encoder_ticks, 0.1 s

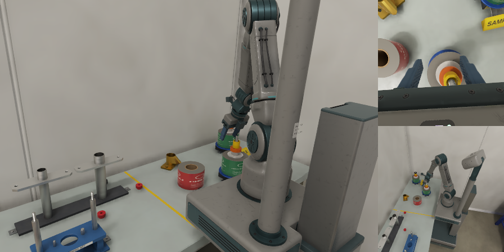R joints 22 21 -15 132 67 18 85, 443 -217 202, 38 -4 -92, -5 -100 2, 65. Torso joints 609. Base. Camera -399 641 654, 76 -57 -33, -59 -81 4
2300,2288,1882,3550,2809,2249,3012,65,609,0,0,2048

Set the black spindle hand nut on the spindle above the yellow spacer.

2183,2321,1831,3473,2659,2290,3147,65,609,0,0,2048
